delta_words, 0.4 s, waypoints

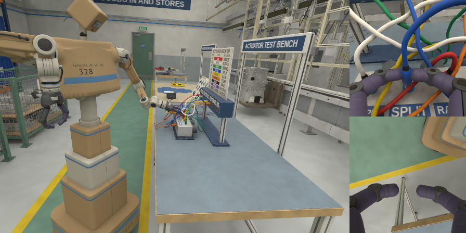R -460 309 720, -1 100 0, 23 0 97, 22, tips 0 -20 130, 0 19 131. L 89 429 1413, 95 30 9, 9 2 -100, 6, tips 0 10 128, 0 -13 131. Base. Camera 550, 2 32 95, 100 -5 0

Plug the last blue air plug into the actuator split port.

R right 0 tipaway 0 close 1t500500500i500500500 L right 2 up 9 ccw 1 close 6t500493497i500515491 B500499500
